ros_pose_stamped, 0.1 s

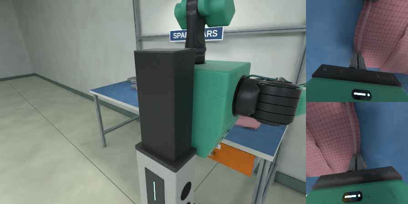R 745 -84 814, 1 0 -100, 100 2 1, 3. L 745 57 814, 0 0 -100, -100 -3 0, 3. Base. Camera -488 -314 1332, 67 65 -36, 69 -73 -5
right_pose: {position: {x: 0.7445, y: -0.0840, z: 0.8135}, orientation: {x: 0.700, y: 0.714, z: 0.004, w: 0.001}}
right_gripper: {position: 0.0032}
left_pose: {position: {x: 0.7451, y: 0.0568, z: 0.8135}, orientation: {x: -0.718, y: 0.696, z: 0.000, w: 0.002}}
left_gripper: {position: 0.0034}
base: {forward: 0.0000, left: 0.0000, turn_left: 0.000}

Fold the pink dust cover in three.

right_pose: {position: {x: 0.7407, y: -0.0845, z: 0.8214}, orientation: {x: 0.700, y: 0.714, z: 0.005, w: 0.002}}
right_gripper: {position: 0.0060}
left_pose: {position: {x: 0.7413, y: 0.0572, z: 0.8203}, orientation: {x: -0.718, y: 0.696, z: -0.001, w: 0.003}}
left_gripper: {position: 0.0060}
